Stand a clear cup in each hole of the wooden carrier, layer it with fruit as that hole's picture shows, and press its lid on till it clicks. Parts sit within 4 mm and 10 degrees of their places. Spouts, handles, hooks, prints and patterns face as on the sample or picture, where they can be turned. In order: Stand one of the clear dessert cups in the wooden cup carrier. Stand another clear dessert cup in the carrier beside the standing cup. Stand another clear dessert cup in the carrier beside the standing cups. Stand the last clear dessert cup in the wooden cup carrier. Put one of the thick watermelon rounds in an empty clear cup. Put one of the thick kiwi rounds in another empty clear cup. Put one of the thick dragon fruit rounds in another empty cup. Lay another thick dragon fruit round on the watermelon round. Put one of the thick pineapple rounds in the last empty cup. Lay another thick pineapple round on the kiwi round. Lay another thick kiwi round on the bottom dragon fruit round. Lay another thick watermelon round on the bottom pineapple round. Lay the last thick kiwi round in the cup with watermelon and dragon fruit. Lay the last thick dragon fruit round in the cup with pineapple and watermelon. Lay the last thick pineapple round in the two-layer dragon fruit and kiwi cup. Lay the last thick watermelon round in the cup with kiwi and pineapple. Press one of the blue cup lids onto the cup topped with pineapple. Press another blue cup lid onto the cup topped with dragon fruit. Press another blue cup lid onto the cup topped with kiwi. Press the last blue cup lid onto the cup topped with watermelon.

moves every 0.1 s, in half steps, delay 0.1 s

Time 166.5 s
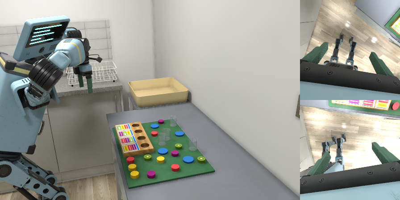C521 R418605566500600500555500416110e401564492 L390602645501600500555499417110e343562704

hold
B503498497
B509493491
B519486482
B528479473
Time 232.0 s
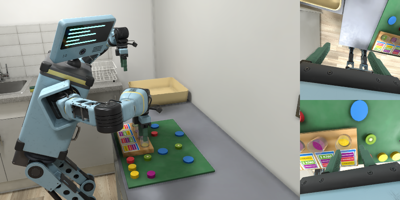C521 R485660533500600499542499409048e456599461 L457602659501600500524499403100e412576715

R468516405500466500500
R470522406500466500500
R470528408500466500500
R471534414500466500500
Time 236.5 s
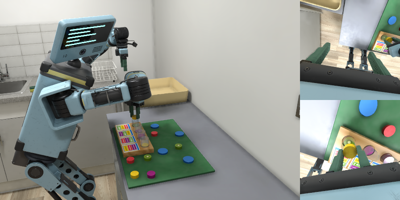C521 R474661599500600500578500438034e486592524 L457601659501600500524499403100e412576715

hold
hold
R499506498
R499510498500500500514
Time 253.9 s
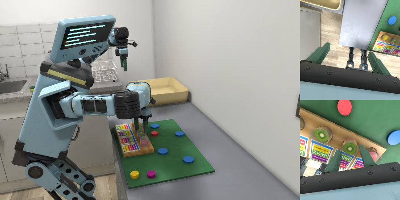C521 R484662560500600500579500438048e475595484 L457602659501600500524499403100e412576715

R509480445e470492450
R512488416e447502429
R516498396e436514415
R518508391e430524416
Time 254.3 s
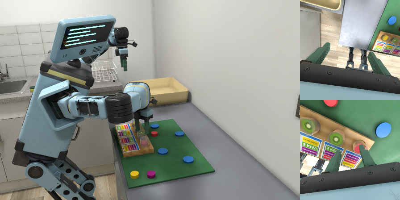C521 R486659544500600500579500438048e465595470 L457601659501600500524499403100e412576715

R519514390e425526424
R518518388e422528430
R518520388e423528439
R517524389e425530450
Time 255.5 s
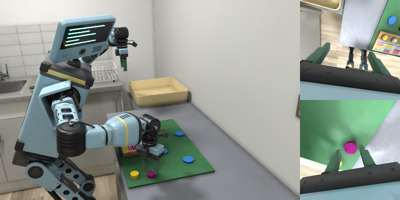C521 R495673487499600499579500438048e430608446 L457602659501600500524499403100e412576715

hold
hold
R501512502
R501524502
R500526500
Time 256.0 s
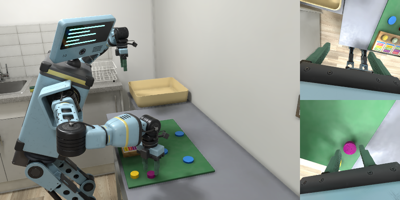C521 R495675487500600499579500438048e431608446 L457601659501600500524499403100e412576715

R500520500
hold
hold
R500500500502502499486
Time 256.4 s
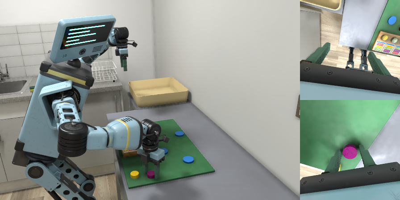C521 R495678487500600499579500438048e432608447 L457601659501600500524499403100e412576715

hold
R498500501500500500500
hold
hold
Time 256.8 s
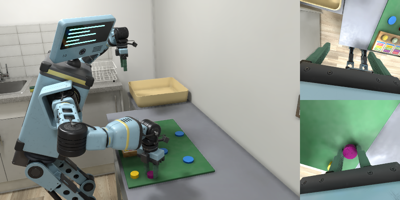C521 R495678487500600500578500438034e431608446 L457601659501600500524499403100e412576715

R500490507
R497478518
R493466546
R490460572
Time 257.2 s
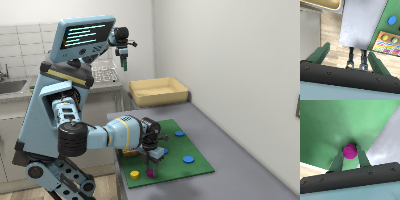C521 R495675490500600499578500438034e433608447 L457601659501600500524499403100e412576715

R489456589
R489458593e552478524
R487460597e560472529
R485464598e565470538
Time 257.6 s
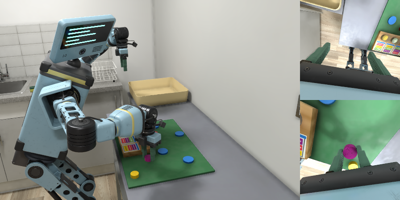C521 R493666509500600500578500438034e443603452 L457601659501600500524499403100e412575715

R485468598e567472544
R488468599
R488478599
R487492590
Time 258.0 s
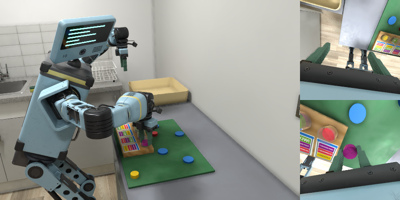C521 R490659530500600499578499438034e458597463 L457601659501600500524500403100e412576715

R491508562500498500500
R495518531
R499514510
R499506503
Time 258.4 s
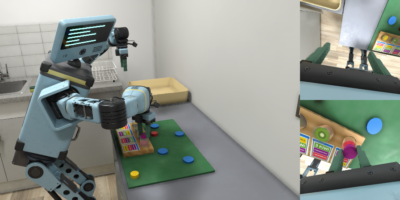C521 R488661542500600499579499438034e464597469 L457602659501600500524499403100e412576715

hold
hold
R500504500
R502510499500500500514
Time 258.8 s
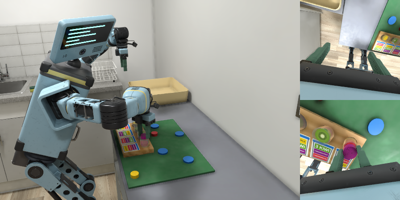C521 R488662542500600499579499438034e464597469 L457601659501600500524499403100e412576715

hold
R501504502
hold
R499498498
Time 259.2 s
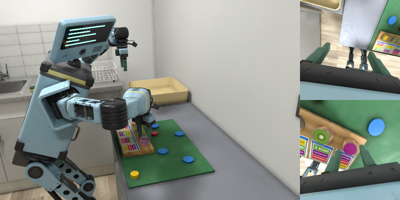C521 R488663542500600499579499438048e465598469 L457601659501600500524499403100e412576715

R498490489
R496484479e483492480
R490488452e462500460
R485498425e437514440
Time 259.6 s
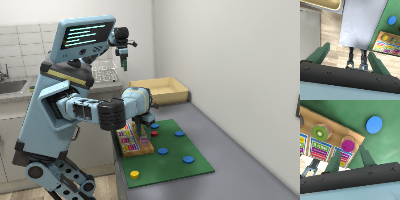C521 R487661537500600499579499438048e460597465 L457602659501600500524499403100e412576715

R483508407e422524430
R481516404
R481522404
R482524405
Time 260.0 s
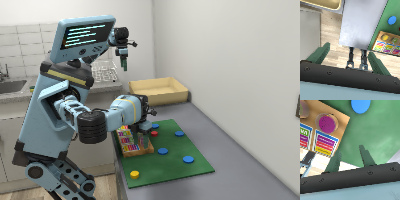C521 R483663517500600500579500438048e442603451 L457602659501600500524499403100e412576715

R481526404500502500500
R482528405
R483528410
R485526418
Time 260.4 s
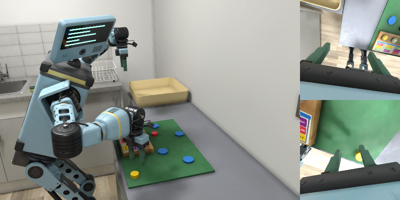C521 R479669497500600500578500438048e423610444 L457601659501600500524499403100e412576715

R490522441e448518492
R494520464
R499512487
hold
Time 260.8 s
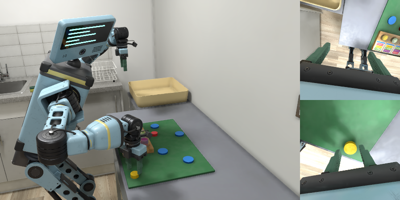C521 R478673488500600500578500438048e415612443 L457601659501600500524499403100e412576715

hold
hold
R500512500
R499524498
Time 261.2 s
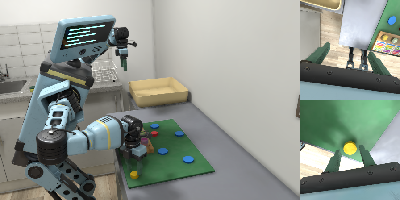C521 R478674488500600499578500438048e415612443 L457601659501600500524499403100e412576715

R499526498
R500518500
R500510500
hold
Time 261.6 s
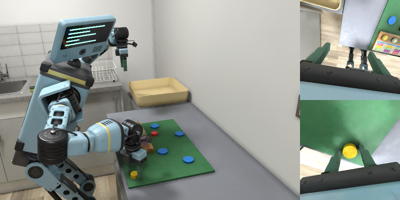C521 R477678488500600499578500438048e416612443 L457601659501600500524499403100e412576715

hold
R500500500500500500485
hold
hold
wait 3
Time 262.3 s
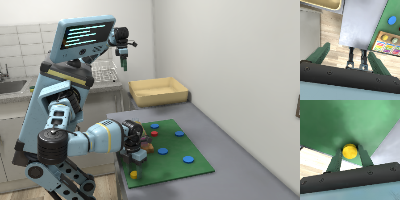C521 R477678488500600499578500438035e416612443 L457601659501600500524499403100e412576715

R501496502
R500486504
R500472512
R500458538
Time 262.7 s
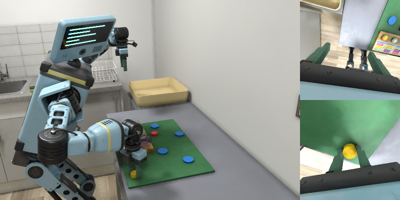C521 R478676488500600499578500438034e416612443 L457601659501600500524499403100e412576715

R501448567
R500452589
R501464602
R501474605
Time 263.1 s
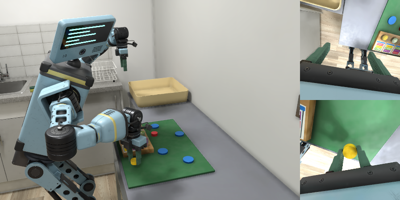C521 R478666503500600499578499438034e430608446 L457601659501600500524500403100e412576715

R501476609e602464544
R500478608e602460555
R500480608e600460563
R500484608e594464576
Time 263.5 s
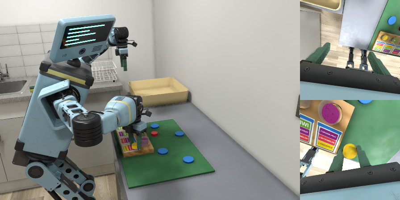C521 R478661527500600499578499438034e452600458 L457601659501600500524500403100e412576715

R502484607e589466584
R501486609e583466594
R501490609e576470601
R501492609
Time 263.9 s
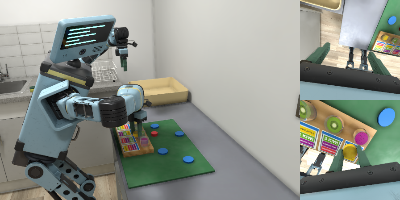C521 R478659550500600499578499438034e470592477 L457602659501600500524500403100e412576715

R500494608
R498502604
R500510596
R501516567e524502570
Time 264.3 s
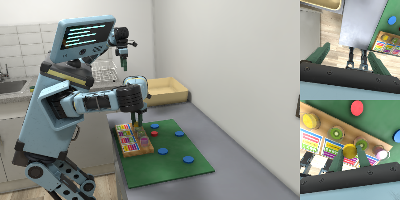C521 R478658573500600500578500438034e481591499 L457601659501600500524500403100e412576715

R501518537e511500538
R501512513
hold
hold
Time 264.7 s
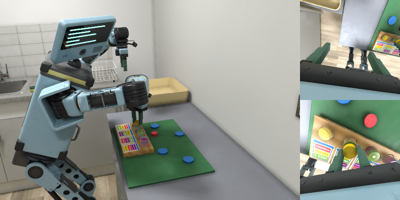C521 R478661581500600500578500438034e483591505 L457601659501600500524499403100e412576715

hold
R499508498
R499514498500500500514
R499510498
